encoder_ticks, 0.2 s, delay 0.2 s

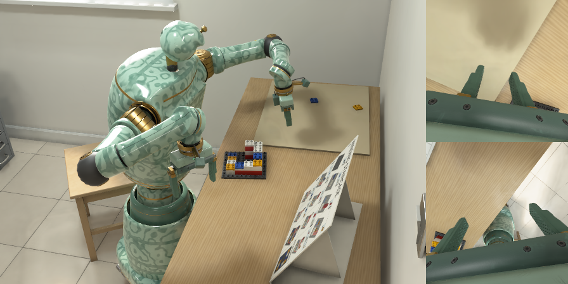R joints 152 79 -108 112 -130 148 -170, 404 -411 234, 1 1 -100, -55 -83 -1, 110. L joints 109 50 -86 120 -134 121 53, 480 222 103, 11 9 -99, 43 -90 -4, 46. Torso joints 206. Base. Camera 971 -1417 1144, -37 74 -56, 91 42 -5
3773,2948,824,3326,567,3729,108,110,3285,2619,1070,3413,528,3424,2654,46,206,0,0,2048

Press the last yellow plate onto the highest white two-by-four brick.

3773,2947,823,3327,567,3729,108,110,3303,2705,1034,3307,480,3374,2537,46,206,0,0,2048
